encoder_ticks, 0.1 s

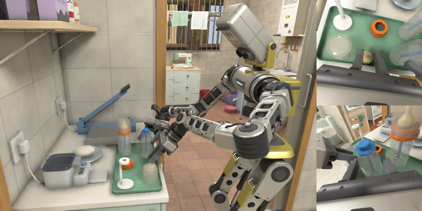R joints 38 9 -48 86 -127 36 -19, 538 118 84, 47 82 -33, 87 -50 0, 57. L joints 70 54 -87 115 -145 69 76, 512 218 49, 63 5 -77, 7 -100 0, 28. Torso joints 424. Camera 484 999 529, 0 -95 -31, -100 -1 1
2484,2155,1500,3026,607,2460,1828,57,2843,2662,1054,3357,400,2836,2907,28,424

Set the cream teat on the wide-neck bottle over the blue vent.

2484,2155,1500,3026,607,2459,1828,51,2844,2662,1055,3358,402,2837,2906,9,424
